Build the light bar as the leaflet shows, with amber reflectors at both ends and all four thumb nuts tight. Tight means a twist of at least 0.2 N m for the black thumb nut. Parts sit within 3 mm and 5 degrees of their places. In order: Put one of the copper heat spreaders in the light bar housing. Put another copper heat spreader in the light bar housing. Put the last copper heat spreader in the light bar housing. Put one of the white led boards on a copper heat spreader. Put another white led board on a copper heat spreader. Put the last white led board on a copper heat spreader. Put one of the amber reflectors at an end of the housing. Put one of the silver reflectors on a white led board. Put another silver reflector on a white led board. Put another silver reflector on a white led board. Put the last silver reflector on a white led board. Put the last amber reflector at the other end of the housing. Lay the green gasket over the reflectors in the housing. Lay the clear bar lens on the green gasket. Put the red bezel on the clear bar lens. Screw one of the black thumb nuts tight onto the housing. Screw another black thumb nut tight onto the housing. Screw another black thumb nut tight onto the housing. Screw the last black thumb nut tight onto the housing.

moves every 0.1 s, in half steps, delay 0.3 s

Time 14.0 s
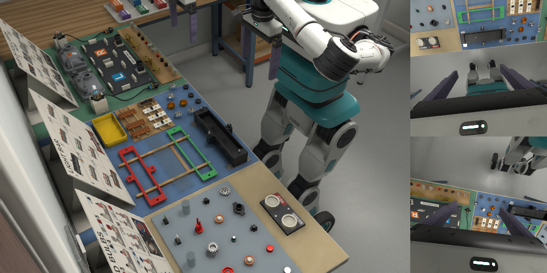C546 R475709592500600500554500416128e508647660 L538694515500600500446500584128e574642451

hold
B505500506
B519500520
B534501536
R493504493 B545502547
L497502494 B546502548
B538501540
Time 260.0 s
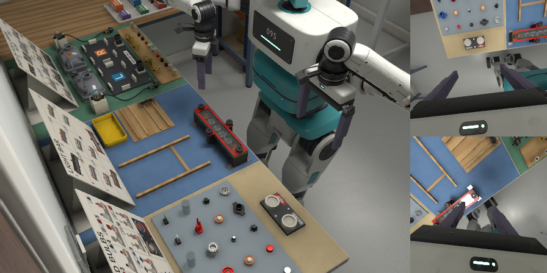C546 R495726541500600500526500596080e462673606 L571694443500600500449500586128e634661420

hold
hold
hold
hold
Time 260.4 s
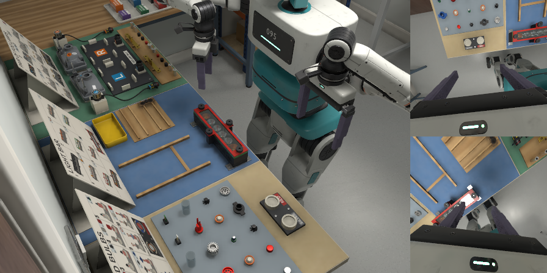C546 R495726541500600500526500596080e462673606 L571694443500600500449500586128e634661420

hold
hold
hold
hold
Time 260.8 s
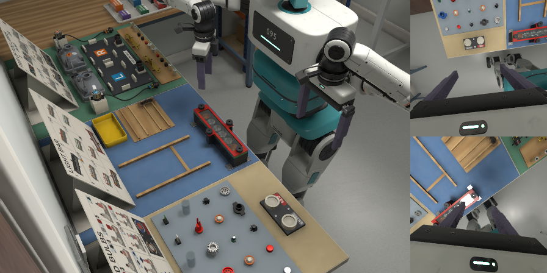C546 R495726541500600500526500596080e462673606 L571694443500600500449500586128e634661420

done
